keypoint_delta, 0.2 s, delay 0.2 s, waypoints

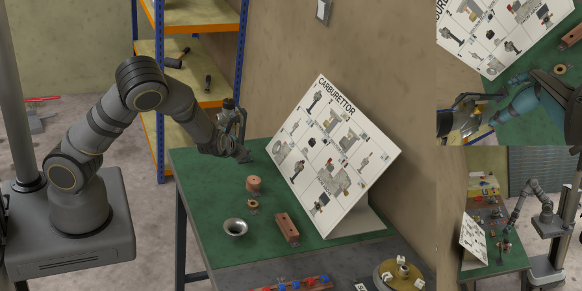R 100 754 1132, -4 24 97, 72 68 -13, 79, tips 13 -7 104, 20 85 105, 6 85 105. Base. Camera 903, 4 56 82, 100 -6 0

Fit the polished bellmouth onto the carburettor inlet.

R482485460551543511521557449t500500500i500500500m500500500 B500500500
